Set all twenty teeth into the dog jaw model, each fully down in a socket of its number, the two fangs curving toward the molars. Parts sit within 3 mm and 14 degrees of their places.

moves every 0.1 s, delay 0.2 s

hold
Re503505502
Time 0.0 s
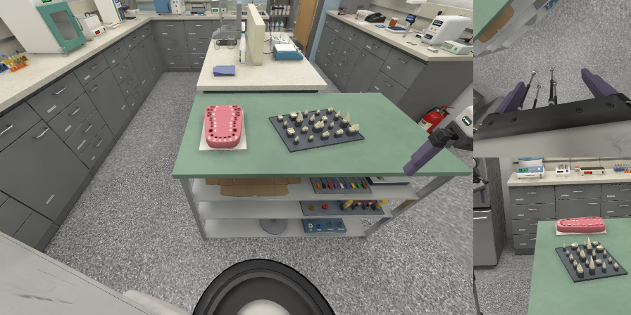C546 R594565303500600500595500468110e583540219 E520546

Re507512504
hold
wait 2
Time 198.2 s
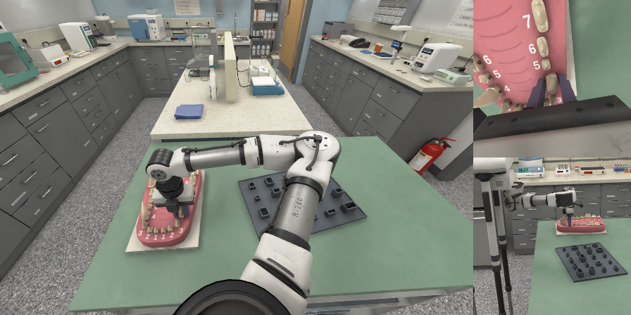C541 R452635332501600500600499510028e541564327 E497542

hold
R500491500
R502480500
R507465501
R513456501500500500532e514479487
R527454501e525478478
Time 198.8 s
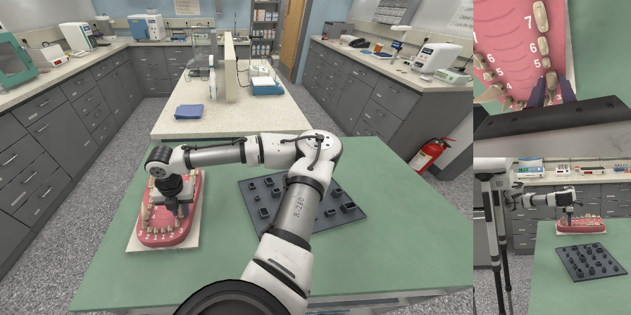C541 R452632332501600500600499510028e542563326 E497542

R541459502e536483469
R553473502e545494461
R559486503e548503456
R560495502e544509455
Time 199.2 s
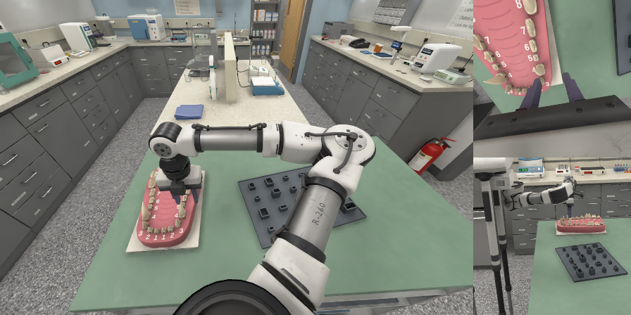C541 R465613333501600500600499510058e557555314 E497542

R555498502e537509457
R545500502
R533501502
R522501501
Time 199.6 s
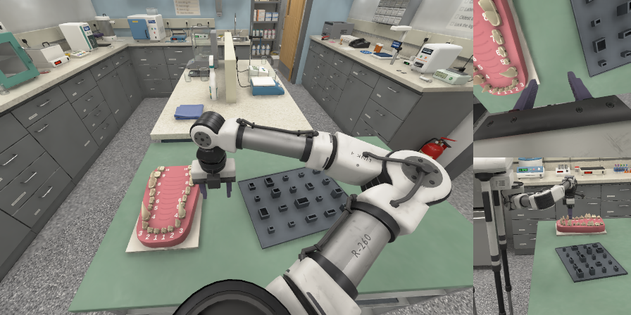C541 R486611334501600500600499510060e570558300 E497542

R514500500
R507500500
hold
hold
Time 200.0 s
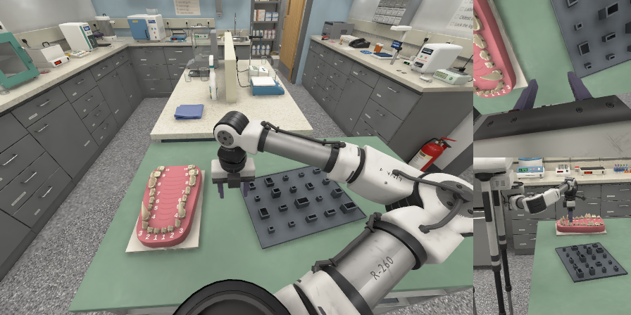C541 R496611334501600500600499510060e576560292 E497542

hold
hold
hold
hold
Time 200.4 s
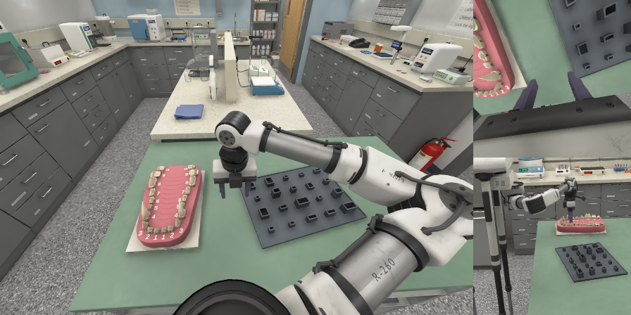C541 R497611335501600500600499510060e576560291 E497542

hold
hold
hold
hold
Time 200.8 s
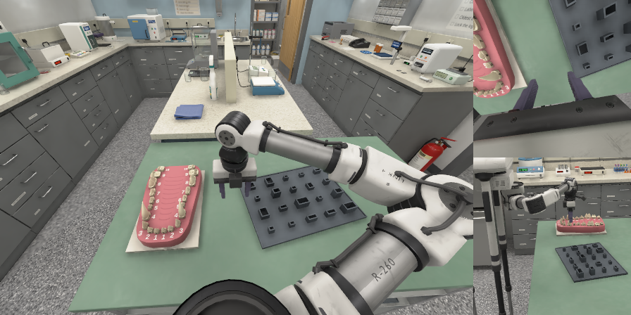C541 R497611335501600500600499510060e576560292 E497542

done
